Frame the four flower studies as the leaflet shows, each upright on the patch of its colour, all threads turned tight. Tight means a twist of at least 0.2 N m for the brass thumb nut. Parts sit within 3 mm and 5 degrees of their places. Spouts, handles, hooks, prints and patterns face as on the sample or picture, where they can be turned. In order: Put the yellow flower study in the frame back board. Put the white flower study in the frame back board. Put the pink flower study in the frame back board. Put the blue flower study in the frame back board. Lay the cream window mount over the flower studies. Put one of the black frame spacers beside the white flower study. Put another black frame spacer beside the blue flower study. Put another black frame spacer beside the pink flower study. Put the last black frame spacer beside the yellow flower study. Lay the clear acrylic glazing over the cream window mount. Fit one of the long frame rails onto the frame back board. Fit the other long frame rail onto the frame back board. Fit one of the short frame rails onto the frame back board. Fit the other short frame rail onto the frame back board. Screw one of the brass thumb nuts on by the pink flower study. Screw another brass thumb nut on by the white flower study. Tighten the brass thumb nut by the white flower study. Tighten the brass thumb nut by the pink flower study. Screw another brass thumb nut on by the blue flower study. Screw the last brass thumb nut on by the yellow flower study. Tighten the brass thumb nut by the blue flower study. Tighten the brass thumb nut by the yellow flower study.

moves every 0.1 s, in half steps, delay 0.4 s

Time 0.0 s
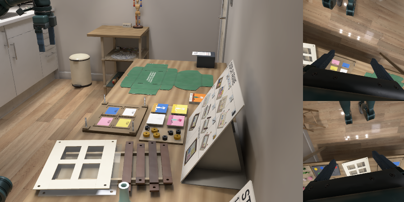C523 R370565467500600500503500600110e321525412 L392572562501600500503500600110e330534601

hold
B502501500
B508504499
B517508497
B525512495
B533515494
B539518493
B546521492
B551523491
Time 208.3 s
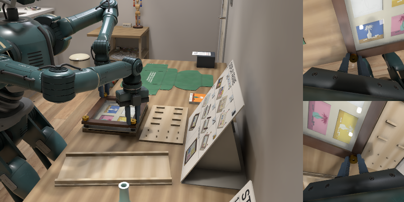C523 R481629509500600500594500534023e436570449 L445629574501600500434500425023e445545644

R500500500500612500500 L500500500500612500500e498498500
R500500500500612500500 L500500500500612500500
R500500500500612500500 L502500500500612500500
R500500500500612500500e500496502 L502500500500612500500e500498500
R500500500500612500500 L502500500500610500500
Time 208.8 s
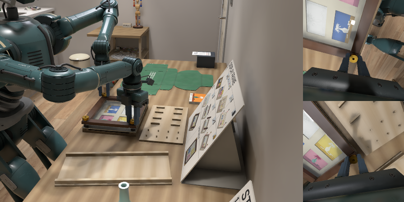C523 R481629509500600500569500428023e436570449 L445629574500600500405500530023e445545643

R500500500498612500500 L502500500500610500500e500494500
R500500500498610500500 L502502500500612500500
R500500500500610500500 L502502500500612500500
R500500500500610500500 L502502500500610500500e500498502
R500500500500610500500 L502502500500610500500
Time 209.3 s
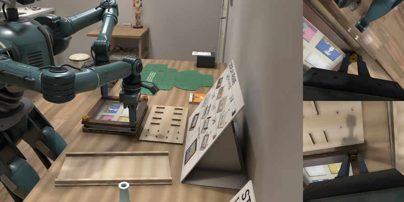C523 R481629509500600500482500402023e436570449 L445629574500600500468500595023e445545643

R500500500500612500500 L502502500500612500500
R500500500500612500500 L502502500498612500500e500500498
R500500500500602500500 L502502500498602500500
R500500500500566500500 L502502500500564498500
L502500500500524498500
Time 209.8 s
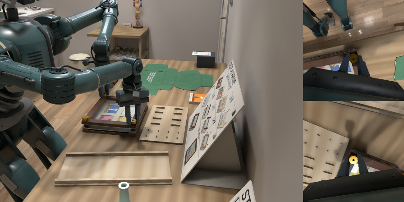C523 R481629509500600500406500466023e436571449 L445630574500600500566500575023e445545643

hold
hold
R500500500500454500510 L500500500500452500510
R500500500500408500508 L500500500500406500508e500498498
R500500500500390500500 L500502500500390500500
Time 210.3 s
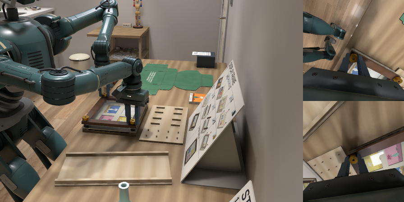C523 R481629509500600500406500535023e436571449 L445630574500600500599500514023e445545643

R500500500500390500500 L500500500500390500500
R500500500500388500500 L500500500500390500500e500498500
R500500500500388500500 L500500500500388500500
R500500500500388500500 L500500500500388500500e500498498
R500502500500388500500 L500500500500390500500
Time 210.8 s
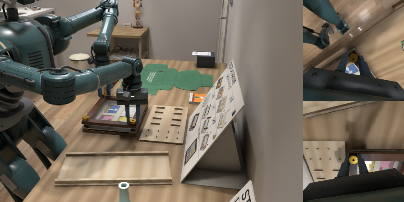C523 R481629509500600500402500482023e436571449 L445630574500600500577500564031e445545643

R500500500500390500500 L500500500500390500500
R500500500500390500500 L500500500500388500500e500498500
R500500500500388500500 L500500500500388500500
R500500500500388500500 L500500500500388500500
R500500500500390502500 L500500500500390500500e500498500
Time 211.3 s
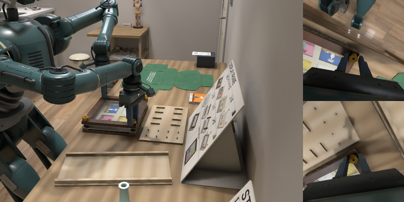C523 R481629510500600500467500406031e436571449 L445630574501600500484500599031e445545643

R500500500500390502500 L500500500500390500500
R500500500502388500500 L500500500500388500500
R500500500502388500500 L500500500500388500500e500500498
R500500500500390500500 L500500500500390500500
R500500500500390500500 L500500500500390500500e500496498
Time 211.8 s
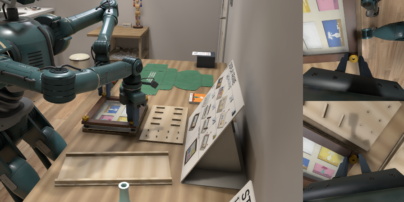C523 R481629510500600500565500424031e436570449 L445630574500600500407500536031e445545643

R500500500500388500500 L500500500500390500500
R500500500500390500500 L500500500500390500500
R500500500500390500500 L500500500500388500500e500500498
R500500500500388500500 L500500500500388500500
R500500500500388502500 L500500500500388500500
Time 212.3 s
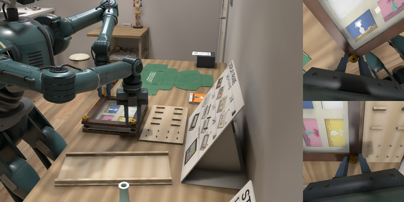C523 R481629510500600500598500518031e436570449 L445630574500600500423500437031e445545643

R500500500500390502500 L500500500500390500500e500496498
R500500500502388500500 L500500500500388500500
R500500500502388500500 L500500500500388500500
R500500500500388500500 L500500500500390502500e501502496
R500500500500398500500 L500500500500398502500
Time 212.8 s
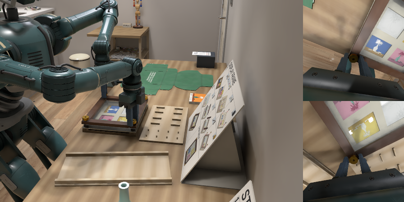C523 R481629510500600500524500597031e436570449 L445630574500600499526499403031e445545644

R500500500500436500500 L500500500500434500500
R500500500500476500500
L500500500
hold
R500500500500508500489 L500500500500508500489
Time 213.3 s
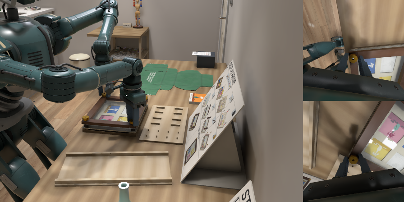C523 R481629510500600500437500578031e436569449 L445630574500600500592500461031e445545644

R500500500500546500500 L500500500500546500500
R500500500500588500500e500494500 L500500500500588500500e501498494
R500500500500608500500 L500500500500608500500
R500500500500612500500 L500500500500610500500e500496498
R500500500500612500494 L500500500500610500494
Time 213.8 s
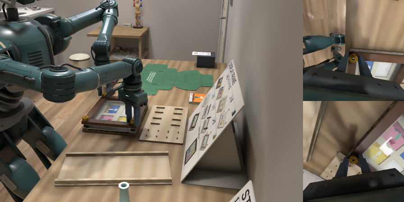C523 R481629510500600500431500572030e436569449 L445630574500600500595499469026e445545644

R500500500498610500500 L500500500500612498500
R500500500498610500500 L500500500500612498500e500496500
R500500500500612500500 L500500500500610500500
R500500500500612500500 L500500500500612500500
R500500500500612500500 L500500500500612500500e500498500
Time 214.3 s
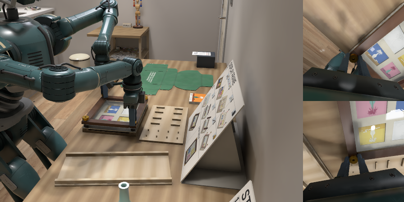C523 R481629509500600500518500598024e436569449 L445630574500600500532500405025e445545643

R500500500500612500500 L500500500500612500500
R500500500500610500500 L500500500500610500500
R500500500500610500500 L500500500500610500500e500498500
R500500500498612500500 L500500500500612500500
R500500500498610500500e500494500 L500500500500610500500
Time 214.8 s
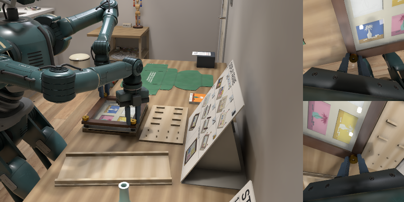C523 R481629509500600500594500533024e436570449 L445630574501600500433500426025e445545643

R500500500500612500500 L500500500500610500500
R500500500500612500500 L500500500500612500500e500496498
R500500500500610500500 L500500500500612500500
R500500500498612500500 L500500500500612500500
R500500500498612500500 L500500500500610500500e500498500
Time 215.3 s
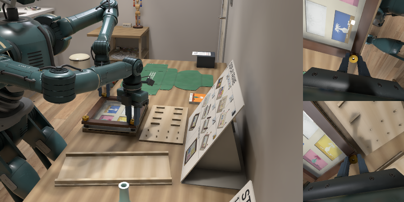C523 R481629509500600500576500436024e436570449 L445630574501600500402501520025e445545643

R500500500500612500500 L500500500500612500500
R500500500500610500500 L502500500500612500500
R500500500498610500500 L502500500500612500500e500498498
R500500500498612500500 L502500500500612500500
R500500500500612500500 L500500500500610500500e500496498
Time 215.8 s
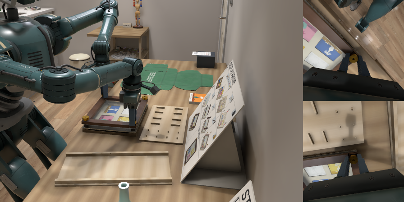C523 R481629509500600500482500402024e436570449 L445630574500600500468500595025e445545643

R500500500500612500500e500498500 L500500500500610500500
R500500500500610500500 L500500500500612500500
R500500500498604500500 L500500500500604500500
R500500500500564500500 L500500500500564500500
R500500500500524500500
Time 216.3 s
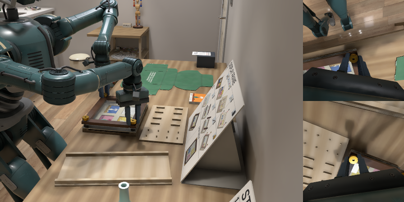C523 R481629510500600500406500466024e436571449 L445630574500600500566500575025e445545643

L500500500500504500500
hold
hold
R500500500500454500510 L500500500500454500510e498496500
R500500500500408500507 L500500500500410500506
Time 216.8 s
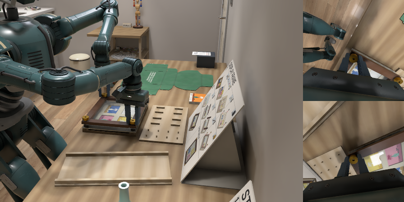C523 R481630510500600500407500536024e436571449 L445630574500600500599500514025e445545643

R500500500500392500500 L500500500500396500500
R500500500500392500500 L500500500500394500500e500498500
R500502500500390500500 L500502500500392500500
R500500500500390500500 L500500500500392500500
R500500500500390500500 L500500500500392500500e500498500
